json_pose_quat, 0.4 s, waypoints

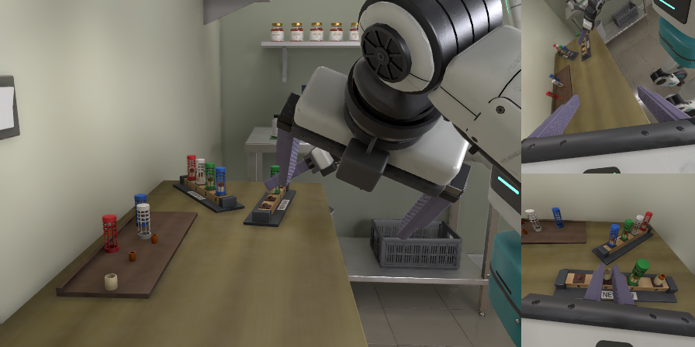R 575 -335 922, 85 -8 -53, -9 -100 0, 17. L 387 258 1059, 17 -76 -62, -93 8 -35, 128. Base. Camera 380 747 1196, 20 -95 -22, -98 -20 0
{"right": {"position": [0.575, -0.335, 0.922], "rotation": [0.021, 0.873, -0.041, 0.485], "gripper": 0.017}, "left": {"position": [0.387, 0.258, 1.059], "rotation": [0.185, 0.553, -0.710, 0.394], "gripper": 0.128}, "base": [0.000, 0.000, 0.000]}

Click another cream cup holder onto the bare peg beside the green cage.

{"right": {"position": [0.577, -0.337, 0.916], "rotation": [0.023, 0.875, -0.040, 0.481], "gripper": 0.000}}
